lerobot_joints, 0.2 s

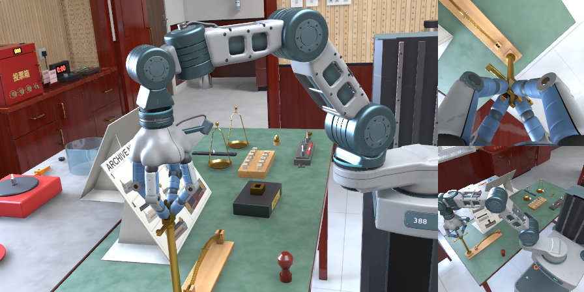R joints 62 -11 29 72 -1 79 -50, 419 -494 1027, 0 1 -100, 100 -1 0, 17, tips 0 -18 156, 15 0 155, 0 18 156, -15 0 155. Torso joints 590. Base. Camera 1159 -172 1413, -91 -26 -33, -25 96 -7
{"j1.pos": 62.3, "j2.pos": -11.2, "j3.pos": 29.5, "j4.pos": 72.2, "j5.pos": -0.7, "j6.pos": 78.5, "j7.pos": -49.6, "grip.pos": 11, "thumb_x.pos": 0.0, "thumb_y.pos": -17.7, "thumb_z.pos": 155.6, "index_x.pos": 14.8, "index_y.pos": 0.0, "index_z.pos": 154.9, "middle_x.pos": 0.0, "middle_y.pos": 18.3, "middle_z.pos": 156.2, "ring_x.pos": -14.8, "ring_y.pos": 0.0, "ring_z.pos": 154.9, "t1.pos": 589.8, "forward.pos": 0.0, "left.pos": 0.0, "turn_left.pos": 0.0}

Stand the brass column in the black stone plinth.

{"j1.pos": 62.3, "j2.pos": -11.2, "j3.pos": 29.2, "j4.pos": 72.2, "j5.pos": -0.6, "j6.pos": 78.7, "j7.pos": -49.7, "grip.pos": 1, "thumb_x.pos": 0.0, "thumb_y.pos": 8.4, "thumb_z.pos": 138.5, "index_x.pos": -20.2, "index_y.pos": 0.0, "index_z.pos": 126.9, "middle_x.pos": 0.0, "middle_y.pos": -22.3, "middle_z.pos": 123.5, "ring_x.pos": 20.2, "ring_y.pos": 0.0, "ring_z.pos": 126.9, "t1.pos": 590.1, "forward.pos": 0.0, "left.pos": 0.0, "turn_left.pos": 0.0}
